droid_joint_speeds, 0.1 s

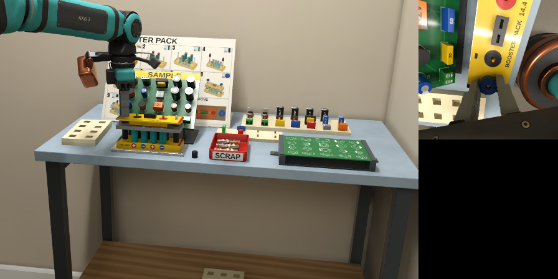R joints 19 -6 106 0 79 -131, 568 -174 956, 0 0 -100, -92 -38 0, 24. Camera -696 -525 1312, 94 9 -32, 10 -99 3

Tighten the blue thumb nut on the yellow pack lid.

[0.00, -0.01, 0.01, 0.00, -0.01, 2.07, 0.81]
